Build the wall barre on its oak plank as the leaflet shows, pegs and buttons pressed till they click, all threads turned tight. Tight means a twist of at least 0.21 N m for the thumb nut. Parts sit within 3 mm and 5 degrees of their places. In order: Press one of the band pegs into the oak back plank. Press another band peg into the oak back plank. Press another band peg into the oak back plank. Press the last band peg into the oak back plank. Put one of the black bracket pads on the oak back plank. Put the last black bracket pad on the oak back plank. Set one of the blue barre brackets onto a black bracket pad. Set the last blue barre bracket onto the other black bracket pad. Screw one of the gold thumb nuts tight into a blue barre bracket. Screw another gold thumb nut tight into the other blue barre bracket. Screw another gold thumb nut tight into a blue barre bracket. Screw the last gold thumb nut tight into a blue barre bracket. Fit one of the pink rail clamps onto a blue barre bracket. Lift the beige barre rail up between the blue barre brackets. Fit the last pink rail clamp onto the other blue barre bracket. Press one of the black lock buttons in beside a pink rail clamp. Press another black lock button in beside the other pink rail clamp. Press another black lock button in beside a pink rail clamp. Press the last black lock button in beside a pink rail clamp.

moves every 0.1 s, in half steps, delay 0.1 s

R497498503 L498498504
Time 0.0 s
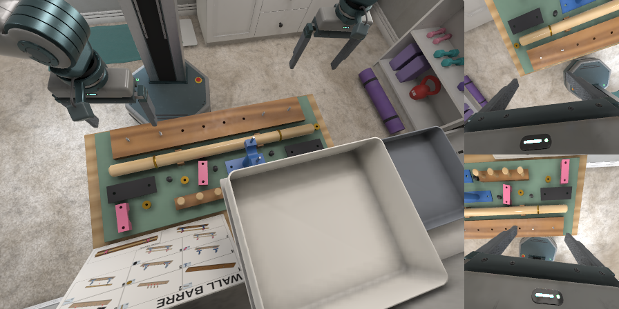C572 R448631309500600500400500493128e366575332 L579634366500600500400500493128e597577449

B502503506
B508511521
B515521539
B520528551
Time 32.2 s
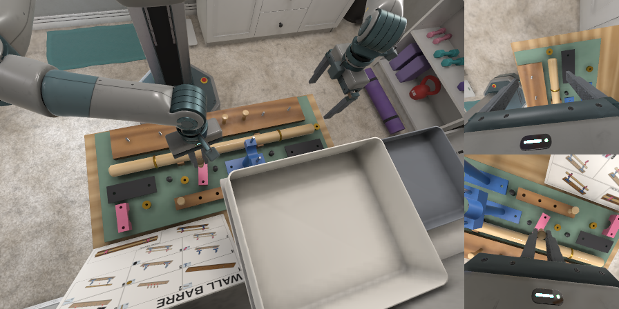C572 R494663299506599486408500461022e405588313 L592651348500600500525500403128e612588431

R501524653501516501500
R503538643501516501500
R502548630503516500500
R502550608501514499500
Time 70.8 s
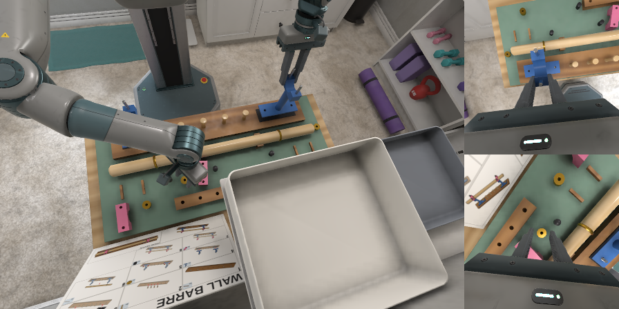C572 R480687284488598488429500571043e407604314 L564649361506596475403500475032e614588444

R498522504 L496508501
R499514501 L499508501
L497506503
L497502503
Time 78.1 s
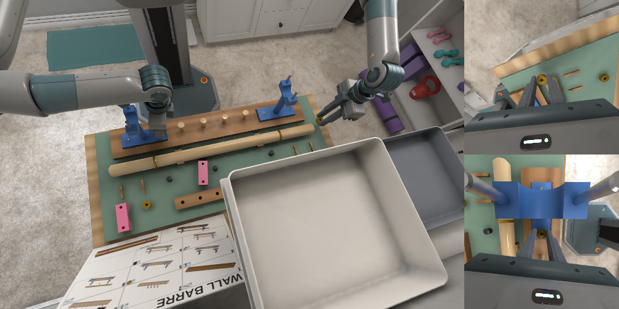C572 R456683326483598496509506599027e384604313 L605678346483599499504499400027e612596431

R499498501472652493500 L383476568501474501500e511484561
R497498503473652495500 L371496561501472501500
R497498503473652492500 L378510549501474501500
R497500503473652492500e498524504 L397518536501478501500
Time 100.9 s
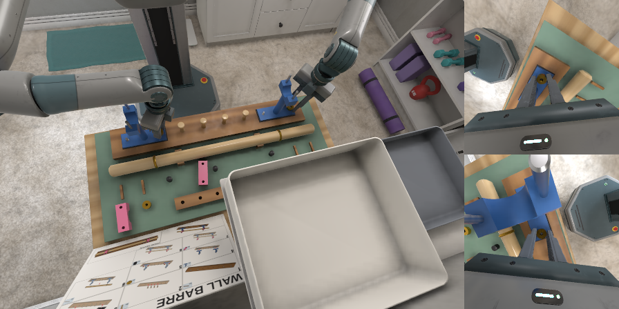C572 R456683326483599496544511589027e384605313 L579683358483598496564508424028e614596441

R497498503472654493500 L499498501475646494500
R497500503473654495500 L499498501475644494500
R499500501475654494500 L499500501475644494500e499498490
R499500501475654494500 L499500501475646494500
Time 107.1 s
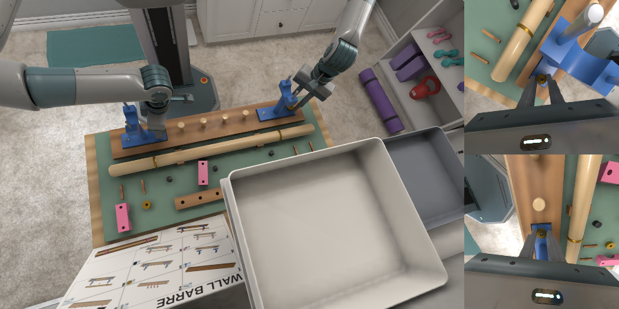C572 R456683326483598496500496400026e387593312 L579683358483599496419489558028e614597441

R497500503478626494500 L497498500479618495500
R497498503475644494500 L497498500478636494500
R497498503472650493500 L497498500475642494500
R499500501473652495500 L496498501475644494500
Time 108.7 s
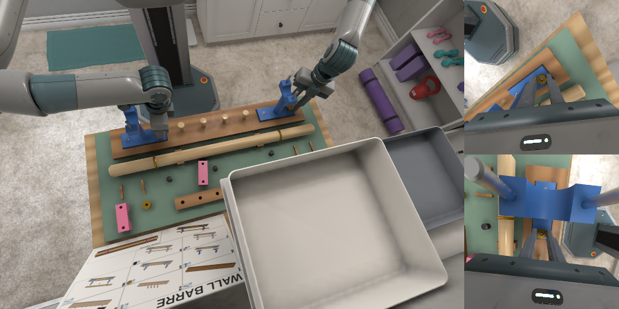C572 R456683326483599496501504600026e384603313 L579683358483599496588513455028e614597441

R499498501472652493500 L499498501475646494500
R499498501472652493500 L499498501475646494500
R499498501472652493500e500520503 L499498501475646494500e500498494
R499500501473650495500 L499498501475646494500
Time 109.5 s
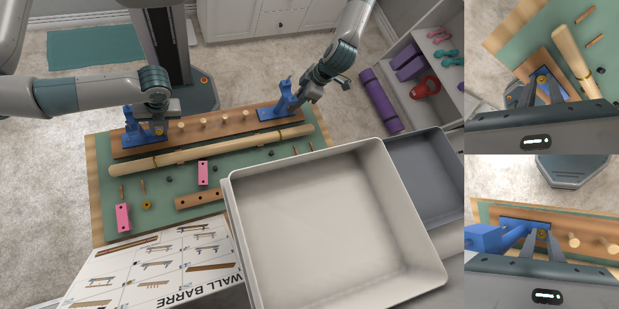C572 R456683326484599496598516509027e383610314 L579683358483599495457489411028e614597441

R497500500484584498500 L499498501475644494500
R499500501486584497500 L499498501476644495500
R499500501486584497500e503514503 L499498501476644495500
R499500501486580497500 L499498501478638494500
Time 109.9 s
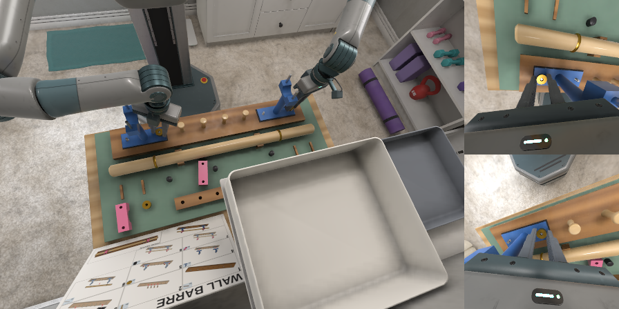C572 R456683326484599495593514466027e383612314 L579683358483598496407483467028e614597440

R497500500490560498500 L499498501482604495500
hold
hold
hold
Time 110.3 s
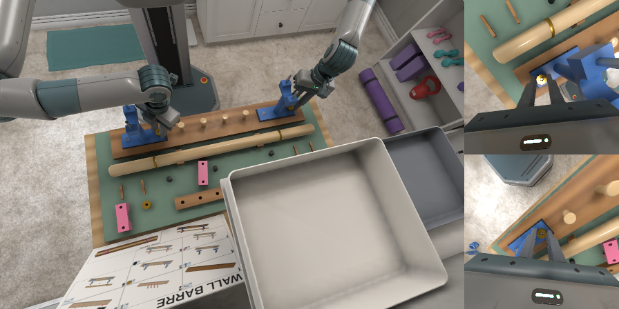C572 R456683326484599495581511443026e383613315 L579683358483598496402484512028e614597441

hold
hold
R499502501497514500500 L499498501507458502510
R499502501494530500500 L499498501514416503508
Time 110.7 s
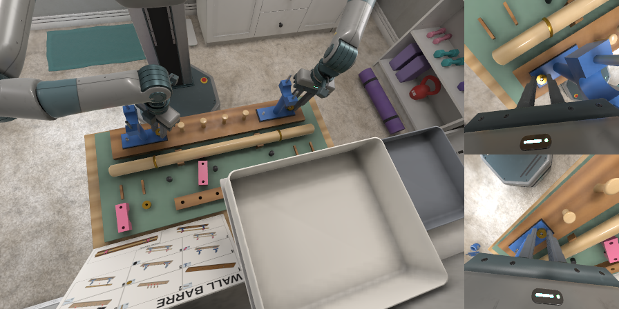C572 R456683326484599495580511441026e383613315 L579683358483598496402484510035e614597441

R497502503493542498500 L499498501521378505500
R499502501493546498500 L497498500524364505500
R497500500496536498500 L497498500524358505500e500496494
R497500500497522500500 L496498501524356505500
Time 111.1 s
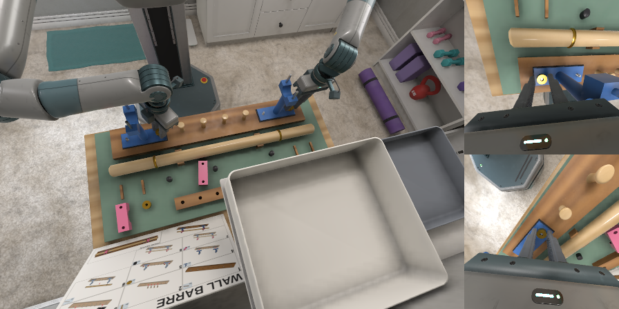C572 R456683326484599495567508426027e383614315 L579683358483598496418484446036e614597440

L497498503524356505500
L499496501525356506500
L499498501525354506500
L499498501525354506500
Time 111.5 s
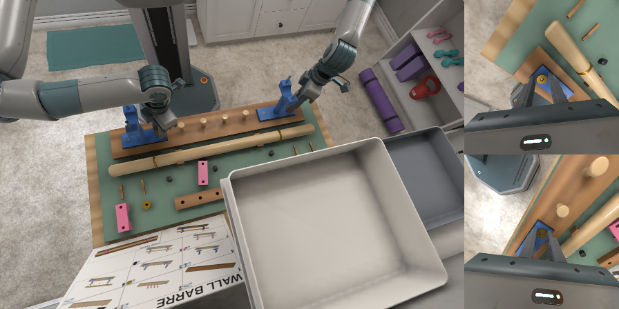C572 R456683326483598495564507423027e383615315 L579683358483599496479492402036e614597440

L497498500524354505500e500496494
L499498501524356505500
L499498501524356505500
L499496501524354505500
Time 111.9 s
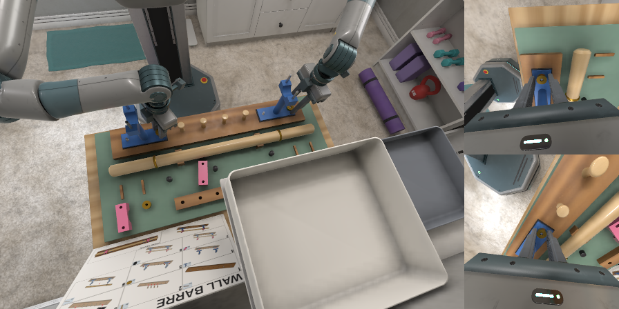C572 R456683326483598495564507423027e383615315 L579683358484599496553505415036e614597440

L499498501525354506500
L499498501525354506500
L499498501525356506500e500494494
L497496500524356505500
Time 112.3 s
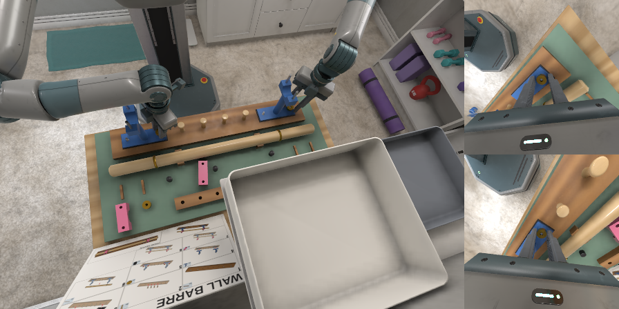C572 R456683326483598495564507423027e383615315 L579683358483598496596516477036e614597440

L497496500524356505500
L496498501524354505500
L499498501524354505500
L499498501524354505500
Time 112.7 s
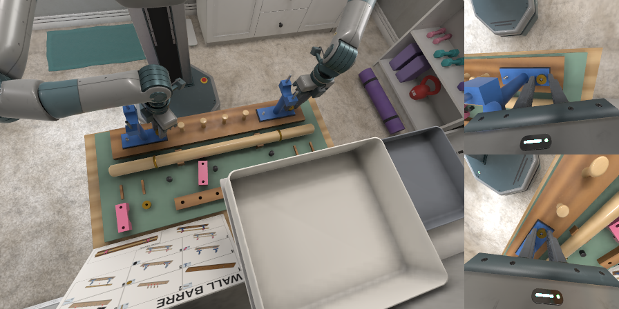C572 R456683326483598495564507423027e383615315 L579683358483598496584517552036e614596440

L499498501524354505500
L497498503525356506500e500496494
L499498501525356506500
L499496501525356506500
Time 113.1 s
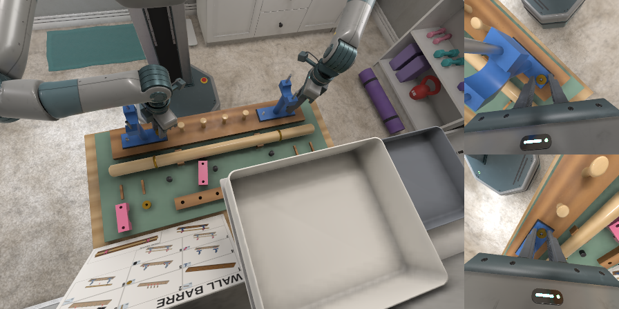C572 R456683326483598495564507423027e383615315 L579683358483598496523508597036e614596440

L497498500524354505500
L497498500524354505500
L499498501524354505500
L499496501524362505500e500496494
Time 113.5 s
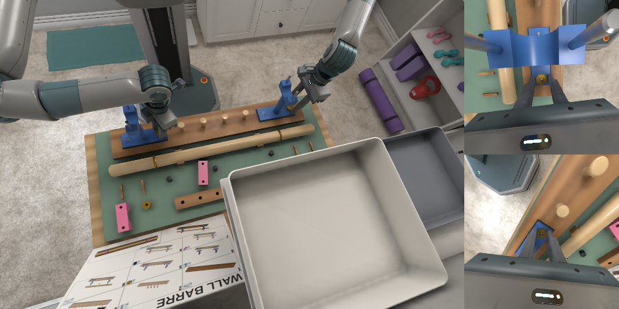C572 R456683326483598495564507423027e383615315 L579683358483598495449496586036e614597441

L499498501518398505500
L497498500511440503500
L497498500
hold
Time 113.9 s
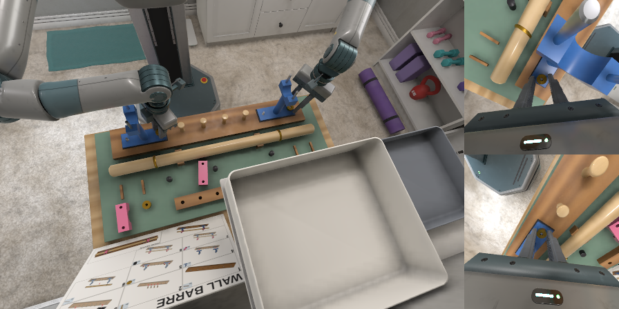C572 R456683326483598495564507423027e383615315 L579683358483598496418488555036e614596440

hold
hold
R499500501500500500515 L499498501500500500465
hold
hold
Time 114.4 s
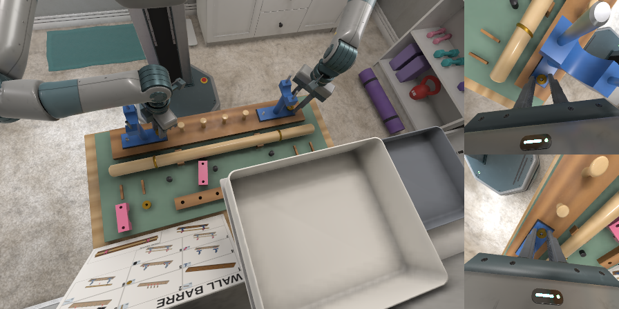C572 R456683326483598495563507423042e383615315 L579683358483598496417488555027e614596440

hold
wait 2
R497496503 L499496501499506499500
R497482503 L499496501492542497500
R497464500 L499496501485584495500
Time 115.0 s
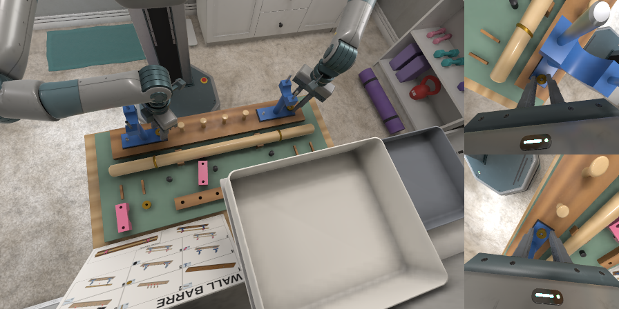C572 R456683326483598495564507423042e383615315 L579683358483599496419489558027e614596440

R497448500e502462493 L499498501479620495500
R500440500e505444490 L499498501478638494500
R509446492500492500500e512432489 L499498501475644494500
R520458481500482500500e522440491 L499498501475646494500
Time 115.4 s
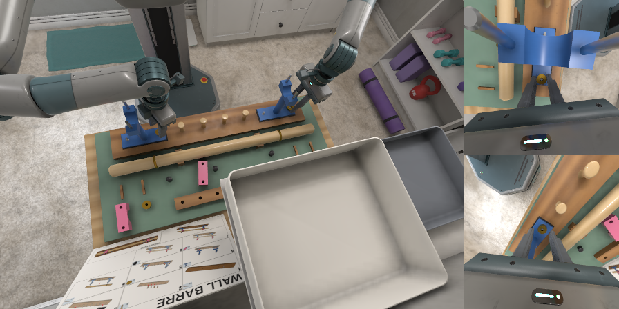C572 R456675325483598495564507424042e384608314 L579683358483598496472499596027e614596440

R528470466500472500500e526452492 L499498501475646494500
R533480453500464500500 L499498501472646493500
R529488443500458500500 L499496501472648493500e500500500
R523494434500452500500 L499496501470648495500
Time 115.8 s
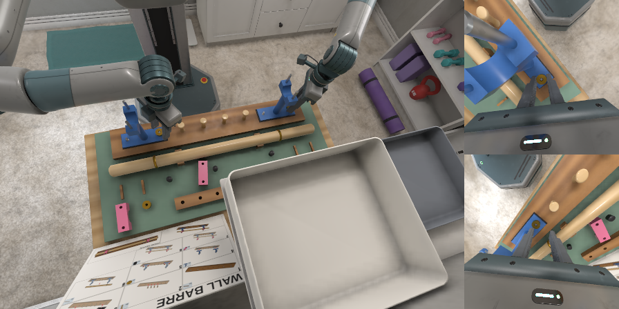C572 R461671319484598493576508435042e387601313 L579683358484599497547511587027e613597440

R518498428500450500500 L499496501473648495500
R511502424499448499500 L499498501473646495500
R504504422499446499500 L499498501475646496500
R497506423499446499500 L499498501475646496500
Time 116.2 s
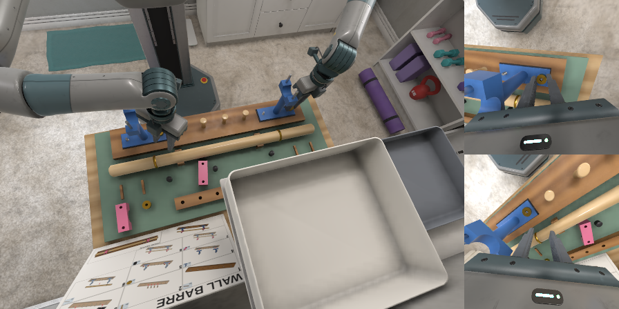C572 R463672308487598489590508458042e387599313 L579683358484599496595516527027e613597440

R491508423497446497500 L499498501475648496500e500498497
R485510423497446497500 L499498501473648495500
R481510424497446497500 L499498501473648495500
R477512426497446497500e463516504 L499498501475648494500
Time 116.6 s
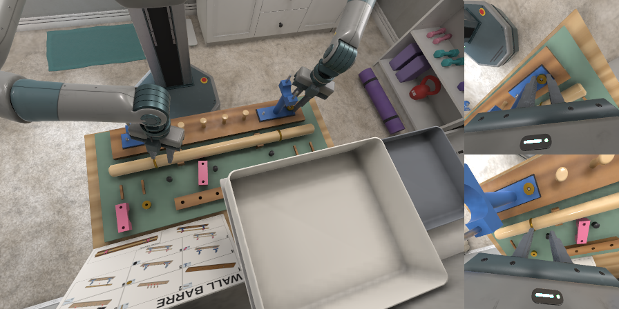C572 R462673296491599485599507485042e383599313 L579683358483598495586512451027e614597441

R473514430499446496500e459520506 L499498501475646494500
R470516430499446496500 L499500501476646492500
R468516431499446496500 L499500501475646494500
R470518433499446496500 L499498501475644494500e500496494
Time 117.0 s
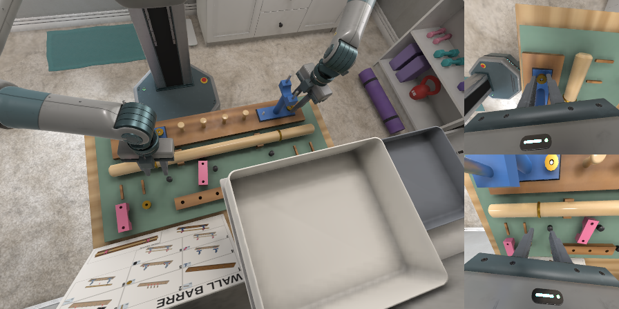C572 R458676285498599484599505514042e377601314 L579683358483598496527501404027e614597440

R469520435499444496500 L499498501478628494500
R469520435499446496500 L499496501479610495500
R469522438499446496500 L499496501482594495500
R472522441499448496500 L499498501483586497500
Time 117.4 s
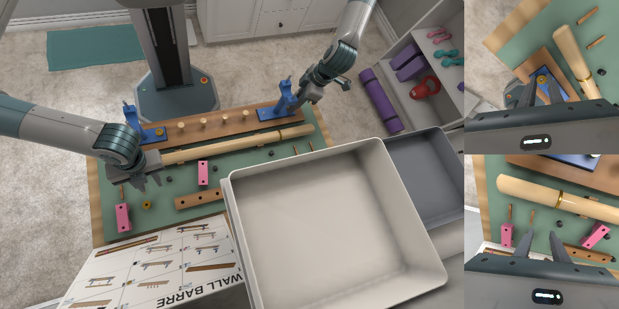C572 R454679274504599484591503542042e371603315 L579683358484599497465491407027e613597440

R475526447499450496500 L499498501483584497500
R478528450500454497500 L499498501484582498500
R482532457502460496500 L499498501484582498500
R486532464502468496500 L499498501484576498500
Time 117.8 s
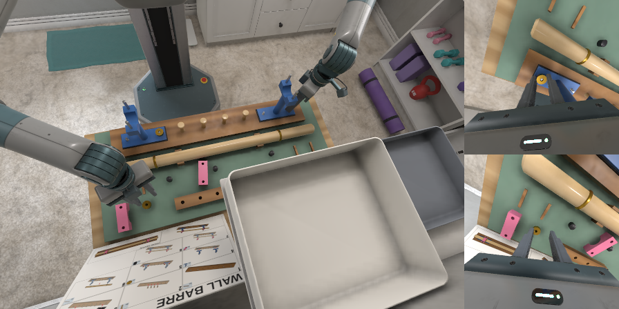C572 R451684266510599486578501563042e369606315 L579683358484599497429486431027e613597440

R491524476500478497500 L499498501489558500500
hold
hold
hold
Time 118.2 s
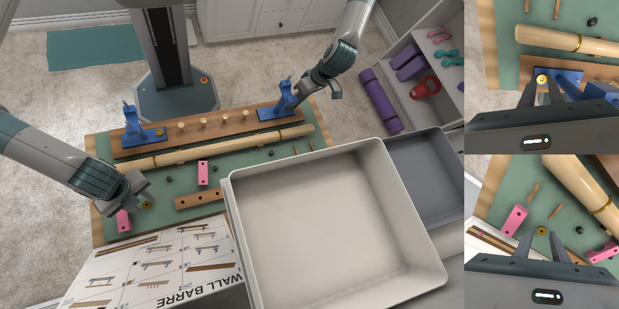C572 R450687263512598488571500570042e369608316 L579683358483599496415484450027e613597440

hold
hold
R499508501 L499498501496518498500
R499516501 L499498501493532498500
R499522501 L499498501490544498500
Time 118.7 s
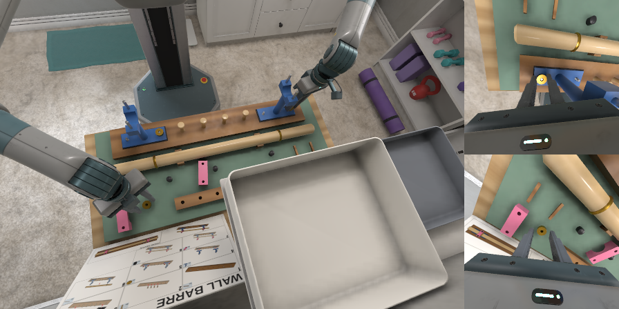C572 R450687263512598488571500570042e370608316 L579683358483599496413484454027e613597440

R499520501 L497500503490546498500
R497514503 L497500503493536498500
hold
hold
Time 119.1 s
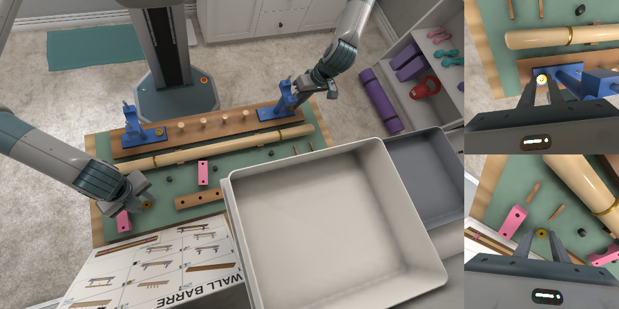C572 R450691263512598488571500570042e370610316 L579683358484599495405483474028e614597441

hold
hold
hold
R499498501500500500460 L499500501500500500515
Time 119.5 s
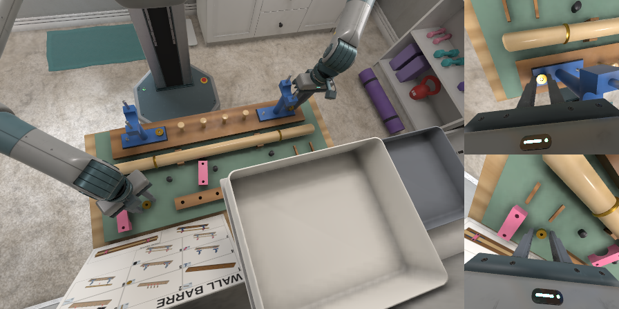C572 R450691263512598488571500570042e370610316 L579683358484599495404483476028e614598441

R499498501500500500460
R499498501500500500469
hold
R499492501 L497488500
R499482501 L497472500e501486499
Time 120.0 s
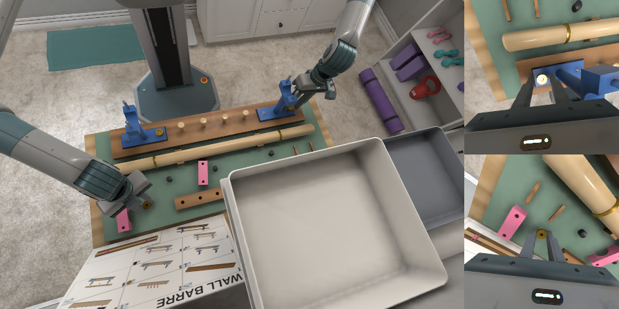C572 R450691263512598488571500570026e370610316 L579683358484599496404483476043e614598441

R494470508500496500500 L499456501
R488458522500488500500 L497444503
R480452540500478500500 L507444490499498499500
R474448554499468499500 L526452470496492496500
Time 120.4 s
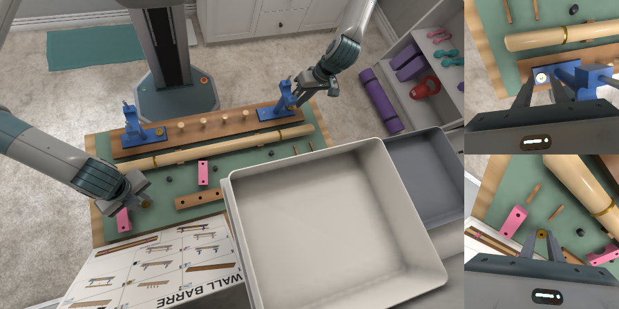C572 R449687265512598488569500572026e367607316 L579678358484599495404483476043e614595442

R468450568501460499500 L543468438492484494500
R464452575501456499500 L551480408489476491500
R462452582501452499500 L549492383488472487500
R459456588501450499500e433472522 L541500365485468484500e483500400
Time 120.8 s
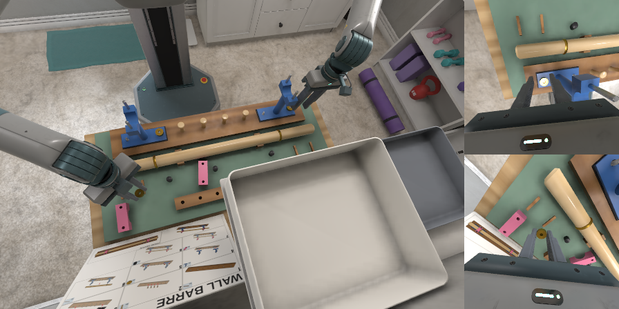C572 R444679274515598490553500585026e356604319 L586673349487599490406485469043e613594436

R457460592501448499500 L532508352485466481500
R457468595501448499500 L523514347484464480500
R457474598500448500500 L518522344484464477500
R459484599501448501500 L513530345484464477500
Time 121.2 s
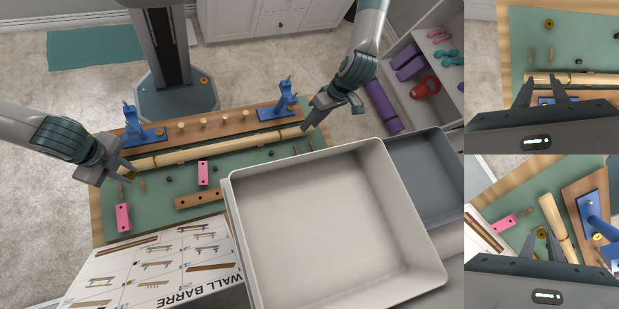C572 R438674288518598494528500596026e346600323 L591674326499598482412490454043e609595418

R461492599501448501500 L510536350485464475500
R464500599503450500500 L510542359487466477500e436522368
R469510598503452500500 L508546377488468478500
R473516594501454501500 L507546400489472480500
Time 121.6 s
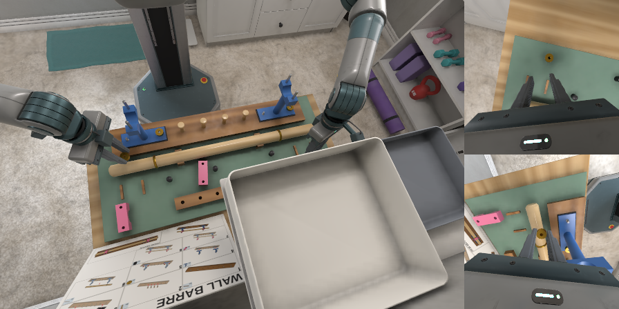C572 R433673303518598499502500600026e338600327 L594680304514596478421497438043e601598399

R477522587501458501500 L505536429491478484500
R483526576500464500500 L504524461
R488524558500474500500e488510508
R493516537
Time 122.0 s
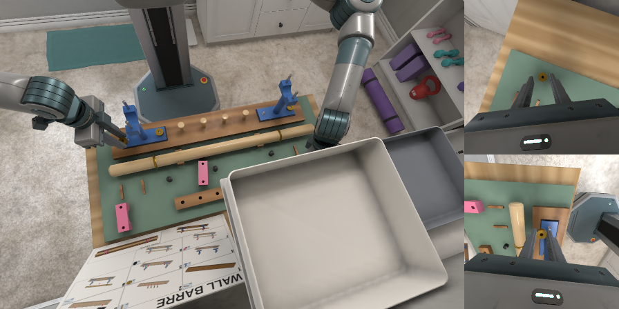C572 R429676315517598503480500598026e334602329 L595686293524594476429500430043e596601390

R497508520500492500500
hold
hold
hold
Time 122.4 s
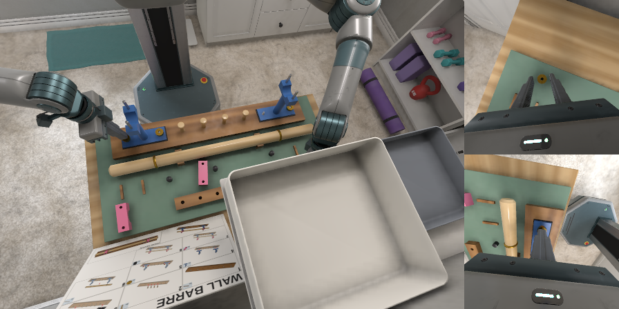C572 R428678319517598504475500597000e333602329 L595686292524594476429500430043e595601390

L499496501
hold
R499498501500500500535 L499500501
L500512503
L500522503
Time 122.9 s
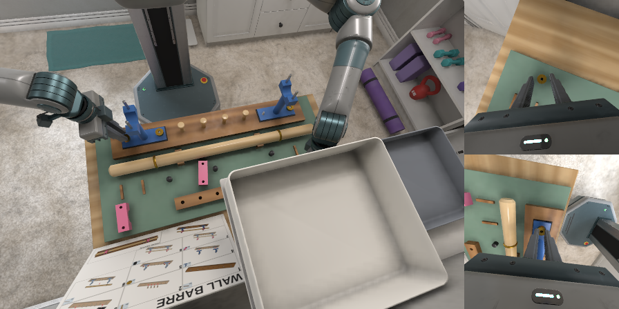C572 R428678319517598504475500597035e333602329 L595687292524594476429500430043e595602390

L500528503
R501502501 L499524501
R501510501 L499516501
R501518501
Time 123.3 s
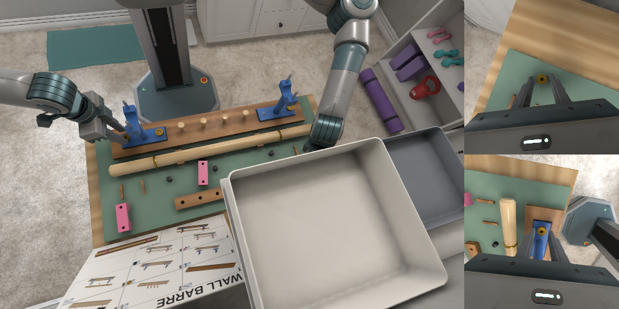C572 R429678319517598504475500597035e333602329 L595691292524594476429500430043e595604389

R500522503
R500520503
hold
hold
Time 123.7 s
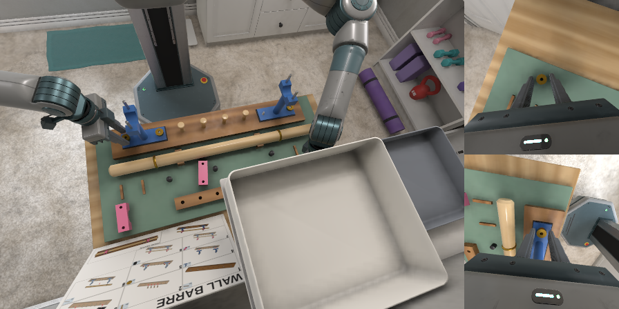C572 R429682319517598504475500597035e334604329 L595691292524594476429500430043e595604389

R500502500
hold
hold
hold
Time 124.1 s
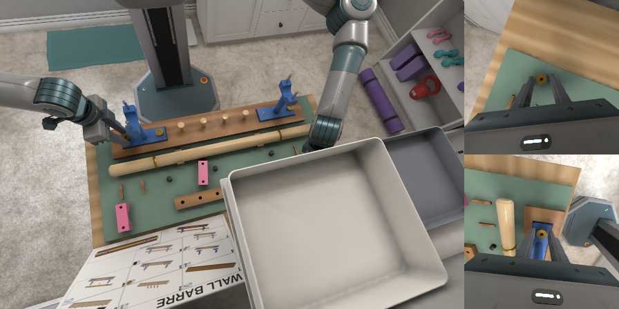C572 R429682319517598504475500597035e334604329 L595691292524594476429500430043e595604389

hold
hold
R500498503
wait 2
R500498503500500500490 L500498503500500500460
L500498503500500500460
L500498503500500500460
R500498503501508501500 L499496501
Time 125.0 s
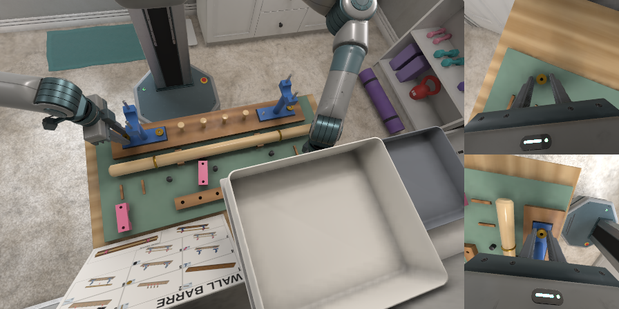C572 R429682319517598505475500597027e334604329 L595691292524594476429500430041e595604389

R500500503507544502500 L499484501500500500460
R500500503515588505500 L497472503
R499500501521622505500e503510500 L485458517500492500500
R499500501524640505500 L471450533500482500500
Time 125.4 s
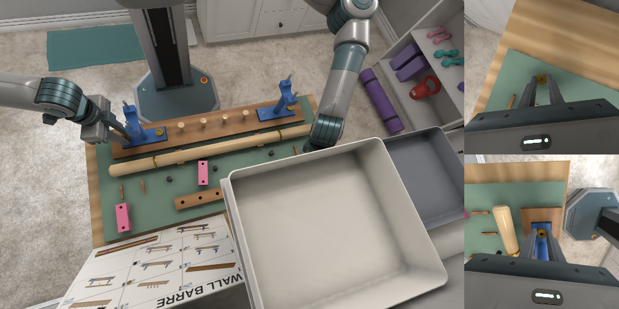C572 R429682319517598504509494599027e334605329 L594689293524594476429500429027e595602390

R500500503525648506500 L453446552500472500500
R500498503525650506500e504508499 L441444566500464500500
R500500503525652506500 L430446577500458500500
R500500503527652505500 L425450584501454499500
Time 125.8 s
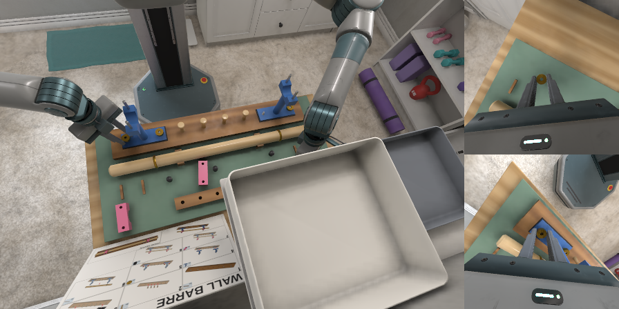C572 R429682319517599504576485563027e334607330 L586681301528594480442500419027e598598393

R500500503527652505500 L421456591501450499500
R500500503527652505500e501514501 L419462595501450499500
R500500503527652505500 L419468598501448499500
R500498503527652505500 L419472601501448501500
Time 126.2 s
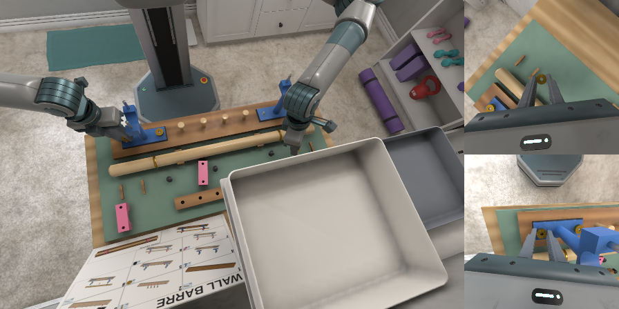C572 R429682319517599504598484487027e334609330 L574674314533594487465500406027e598596393

R500498503527650505500e501512501 L420480602501446501500
R500498503527650505500 L423488605501448501500
R500498503527650505500 L429498608503448500500e491508487
R500500503525644506500 L436506607503450500500e496508493
